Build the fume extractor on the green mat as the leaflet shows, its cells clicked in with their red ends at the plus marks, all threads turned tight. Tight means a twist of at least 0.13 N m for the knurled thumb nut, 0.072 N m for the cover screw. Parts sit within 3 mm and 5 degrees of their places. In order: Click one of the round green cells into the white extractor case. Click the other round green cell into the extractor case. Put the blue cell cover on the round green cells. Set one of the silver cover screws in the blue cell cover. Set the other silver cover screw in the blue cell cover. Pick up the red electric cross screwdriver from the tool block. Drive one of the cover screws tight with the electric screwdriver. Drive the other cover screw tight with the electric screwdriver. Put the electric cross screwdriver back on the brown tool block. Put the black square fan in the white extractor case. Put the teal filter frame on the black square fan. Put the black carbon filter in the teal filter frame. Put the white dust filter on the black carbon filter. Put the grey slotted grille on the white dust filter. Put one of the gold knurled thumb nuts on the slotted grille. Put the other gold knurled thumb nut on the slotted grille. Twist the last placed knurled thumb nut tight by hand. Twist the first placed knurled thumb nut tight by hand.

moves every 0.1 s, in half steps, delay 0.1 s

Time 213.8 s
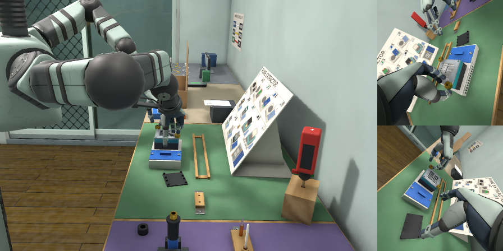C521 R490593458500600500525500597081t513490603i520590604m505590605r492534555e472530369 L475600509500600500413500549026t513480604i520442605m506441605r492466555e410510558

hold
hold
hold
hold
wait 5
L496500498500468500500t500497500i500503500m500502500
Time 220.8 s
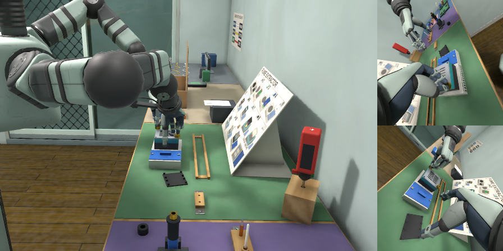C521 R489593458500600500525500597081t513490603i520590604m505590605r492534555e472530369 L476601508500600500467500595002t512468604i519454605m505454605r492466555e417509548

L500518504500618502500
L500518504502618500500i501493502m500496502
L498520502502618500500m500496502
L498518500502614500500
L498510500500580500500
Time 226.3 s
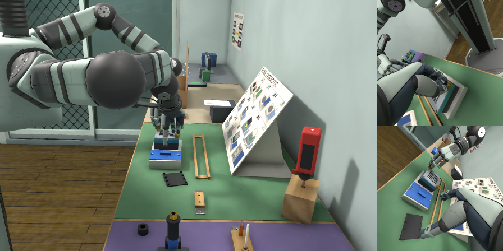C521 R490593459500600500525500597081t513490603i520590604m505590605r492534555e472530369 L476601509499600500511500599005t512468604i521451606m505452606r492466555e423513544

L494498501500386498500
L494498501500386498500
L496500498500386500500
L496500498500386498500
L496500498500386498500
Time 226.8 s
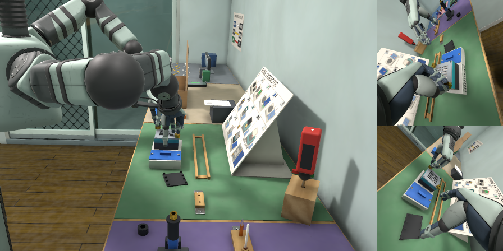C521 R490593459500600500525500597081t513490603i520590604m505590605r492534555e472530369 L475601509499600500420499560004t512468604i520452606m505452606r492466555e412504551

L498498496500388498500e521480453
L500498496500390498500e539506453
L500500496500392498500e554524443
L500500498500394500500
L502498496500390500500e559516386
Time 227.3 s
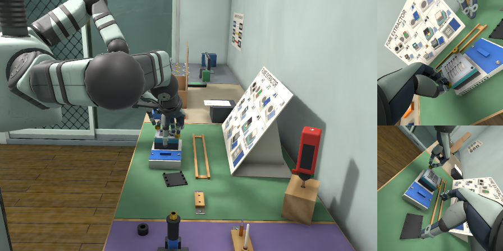C521 R490593459500600500525500597081t513490603i520590604m505590605r492534555e472530369 L475601508500600499406499467004t512468604i520452606m505452606r492466555e421504536

L502498496502390500500
L498510496502422500500
L496522498
L496520502500528500500
L492518503498582502500
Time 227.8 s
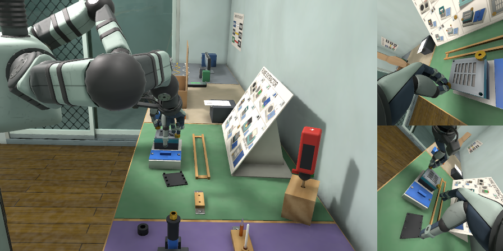C521 R490593458500600500525500597081t513490603i520590604m505590605r492534555e472530369 L476601507501600501430501428002t512468604i519455605m505454605r492466555e428507522

L492518503498606504500
L492518503500608504500e453490600
L492520503500608504500i501497501m500497501e452482570
L493518505500608504500e461484547
L493518505500608504500i501495502m501496502e476508549
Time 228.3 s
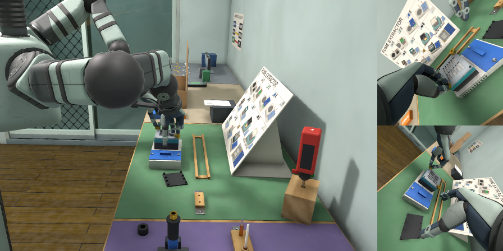C521 R489593458500600500525500597081t513490603i520590604m505590605r492534555e472530369 L476602508501600500401501514001t512469604i519455604m505454604r492466555e415501543

L495518507500612502500i501495502
L495518507500616502500
L497518508502618500500i502494502m500496502
L499518506502618500500
L501518506502618502500i502494502m500496502
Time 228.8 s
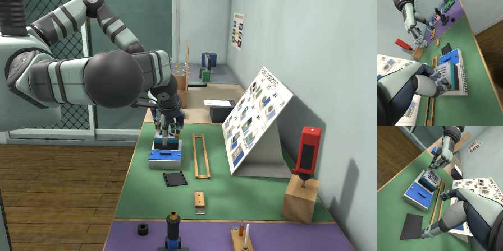C521 R489593458500600500525500597081t513490603i520590604m505590605r492534555e472530369 L476602508501600499460501592002t513468604i520455604m505454605r492466555e417508548

L501518506502618502500i501493502m500496502
L500518504502618500500i501493503
L498518504502618500500m500496502
L498518502500616500500
L498514500500596500500
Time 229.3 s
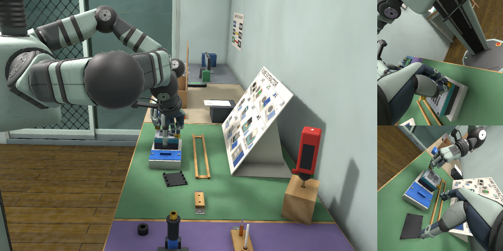C521 R490593458500600500525500597081t513490603i520590604m505590605r492534555e472530369 L477601508500600499559501581004t513468604i520453606m505451606r492466555e431521534

L498502500500554500500
L496496502
L494494503m501499501
Li500499500m500501500
Li499504498m500503499
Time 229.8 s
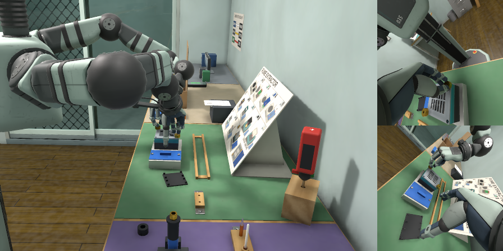C521 R490593459500600500525500597081t513490603i520590604m505590605r492534555e472530369 L477601508499600499576501565007t513468604i521448607m506450607r492466555e433523529

hold
L498500500m500502499
Li500501500
L496500502500478498500
L496500502502434498500
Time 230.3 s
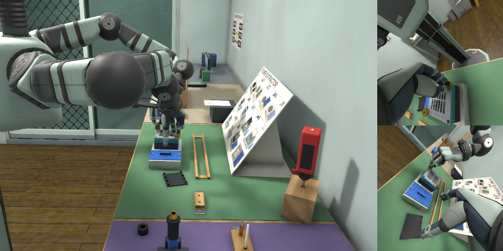C521 R490593458500600500525500597081t513490603i520590604m505590605r492534555e472530369 L477601508500600499572501569004t512468604i520452606m505453606r492466555e432522530

L494498503500400498500
L492498503500386500500e447454577
L494498503498386500500
L494498501500386498500
L496498498500386498500
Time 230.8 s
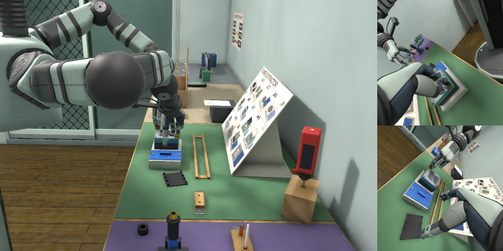C521 R490593459500600500525500597081t513490603i520590604m505590605r492534555e472530369 L476601509500600500483500598003t512468604i520453606m505453606r492466555e419510547

L496498496500388498500
L496500498500386498500
L496500498500386498500
L496498498500388498500
L498498498500390498500e523488455
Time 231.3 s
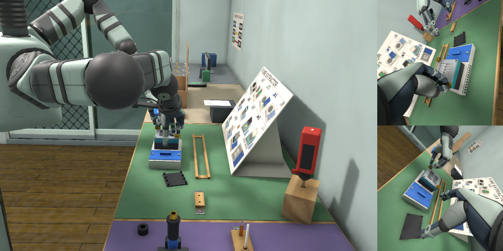C521 R490593459500600500525500597081t513490603i520590604m505590605r492534555e472530369 L475601508499600500407499536003t512468604i520453606m505453606r492466555e413501546

L500500496500390498500e541518459
L500500496500392498500e555526439
L500498498500394498500
L500498496500390500500
L500502496500396500500
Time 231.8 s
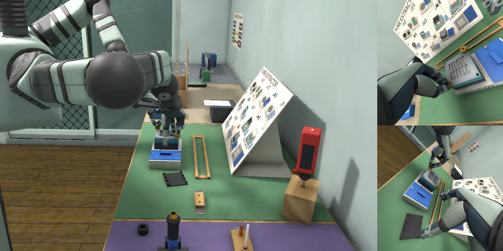C521 R490593459500600500525500597081t513490603i520590604m505590605r492534555e472530369 L475600508500600499418500443003t512468604i520453606m505453606r492466555e424504527

L498514496502434500500
L498522500502486500500
L494520503500548502500
L492520503498592504500e474492590
L490520503498608504500m500497501e461494613
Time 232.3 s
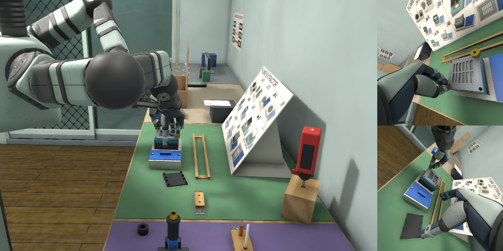C521 R489593458500600500525500597081t513490603i520590604m505590605r492534555e472530369 L476601507502600501415502447001t512468604i519455605m505455604r492466555e425505527

L493520505500608504500i501496501e454488592
L493520505502606504500e454490574
L493518505502604504500i501495502m500496502e462512575
L495518507500606504500i501495502
L497518506500612504500i501494502
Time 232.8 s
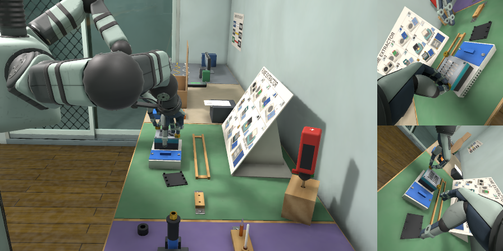C521 R489593458500600500525500597081t513490603i520590604m505590605r492534555e472530369 L476602508501600500407501537001t513469605i519456604m505454604r492466555e413504549

L497518508502616502500
L499518508502618500500i501493502m501496502
L501518508502618500500i501493503
L501518506502618502500m501495503
L501518506502616502500i502493502
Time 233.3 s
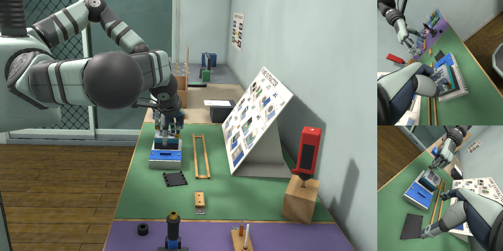C521 R489593458500600500525500597081t513490603i520590604m505590605r492534555e472530369 L476602508501600500485500599003t513468604i519454605m506453605r492466555e419511547

L500520504502616502500i502493502m500496502
L498520502502616500500
L498520502502616500500
L498512502500590500500
L498500502500544500500
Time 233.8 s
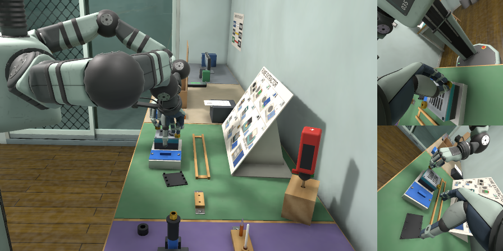C521 R490593458500600500525500597081t513490603i520590604m505590605r492534555e472530369 L477602508500600499572501569005t513468604i520451606m506451606r492466555e432523530

L496496504500484500500i501496501m500498501
L493496505502430498500i501498501
L493496505500398498500i499503499m499500500
L492498503500388498500i499505498m499501499
L494498501500386498500m500503499e442462575
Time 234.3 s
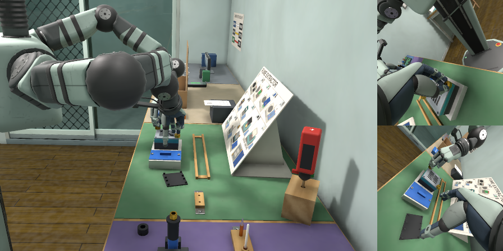C521 R490593459500600500525500597081t513490603i520590604m505590605r492534555e472530369 L476601509500600500521500598006t512468604i520451606m505450606r492466555e424514541

L494498499500386498500
L494498501500386498500
L496498498500386498500
L496498498500386498500
L496498498500386498500
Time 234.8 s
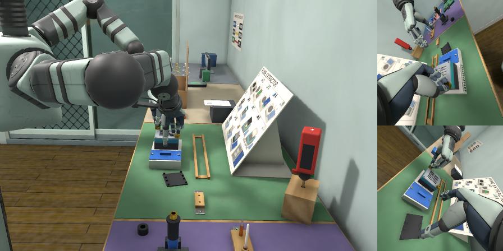C521 R490593459500600500525500597081t513490603i520590604m505590605r492534555e472530369 L475601509499600501426499568003t512468604i520453605m505453606r492466555e412505552

L498498498500386498500e511474458
L498500496500388498500e531496454
L500500496500392498500e546516448
L500500498500398498500
L502498498500398498500e556510393
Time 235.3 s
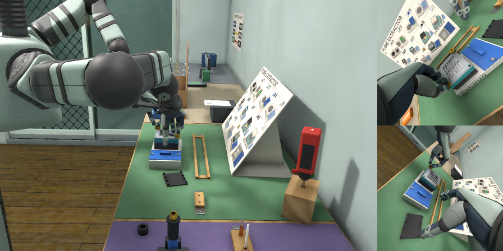C521 R490593458500600500525500597081t513490603i520590604m505590605r492534555e472530369 L475601508500600500403500476003t512468604i520453605m505453606r492466555e419504539

L500498496502392498500
L499504494500400498500
L498516496500438500500
L496522500500490500500
L495520505500552502500
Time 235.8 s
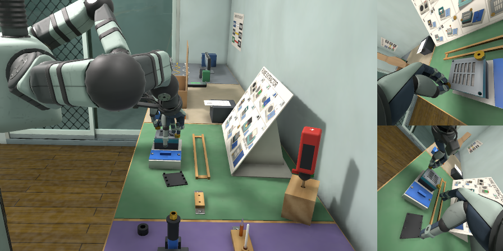C521 R490593458500600500525500597081t513490603i520590604m505590605r492534555e472530369 L476602507502600501435502424002t512468604i520454604m505455604r492466555e428507520

L492518503500594504500i500499501m500498501
L490518503500606504500e463498613
L493520505500604504500i500498502m500496502e456498604
L493520507501604506500i500497502e456486568
L493520507503606506500i501496502e465492546
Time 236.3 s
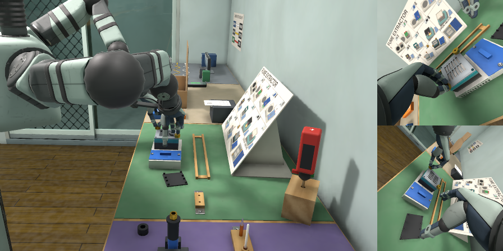C521 R489593458500600500525500597081t513490603i520590604m505590605r492534555e472530369 L476602507502600500400502501002t513469605i519456605m505454605r492466555e417502541

L493520507502610504500i501495502m501496502e478516551
L495520509500614502500i501494502
L497520510500616502500
L497520510502618502500i502493502m500496502
L499520508504618502500i502493502m500496502
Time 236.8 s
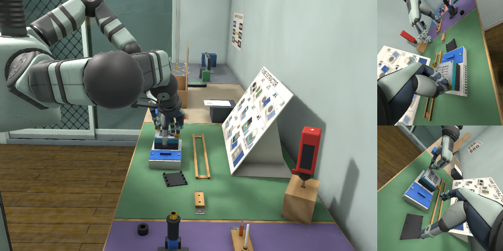C521 R489593459500600500525500597081t513490603i520590604m505590605r492534555e472530369 L476602508501600499447501585002t513469605i519455605m506453605r492466555e415507549

L499520506502618502500i502493502
L501520506502616502500
L501520506502616500500
L498520504502618500500i501494501
L498520502502616500500
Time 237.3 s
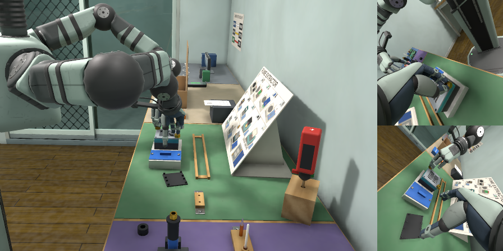C521 R490593458500600500525500597081t513490603i520590604m505590605r492534555e472530369 L477602508500600499547501588005t513469604i520452606m505451606r492466555e429519536

L498512502502584500500
L498500502502540500500
L496496504i501497501
L494496503i501499501m500499500
L494496501i499503499
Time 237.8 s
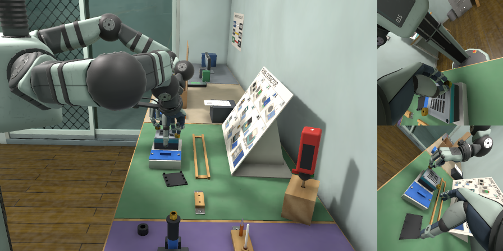C521 R490593459500600500525500597081t513490603i520590604m505590605r492534555e472530369 L477601508500600500576501565007t512468604i521448607m505450606r492466555e433523529

Li499505499m500501499
Lm500502499
hold
hold
Lm500501500
L496500502500486500500
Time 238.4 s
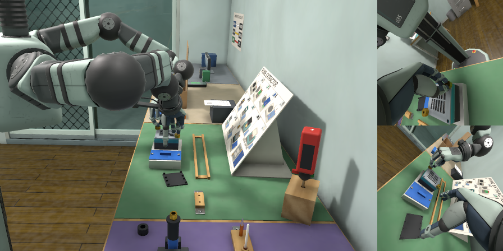C521 R490593458500600500525500597081t513490603i520590604m505590605r492534555e472530369 L477601508500600500576500565004t512468604i520453606m505452605r492466555e433523529

L494500503498444500500
L495498505498404498500
L493498505500386498500e447450579
L492498503500386500500
L494498501500386500500
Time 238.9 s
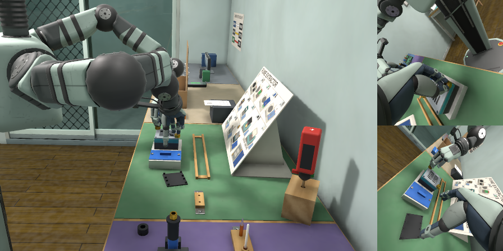C521 R490593459500600500525500597081t513490603i520590604m505590605r492534555e472530369 L476601509500600500518500598003t512468604i520453606m505453605r492466555e422513544

L496498498498386498500
L496498498500386498500
L496498498500386500500
L496498498500386498500
L496498498500388498500
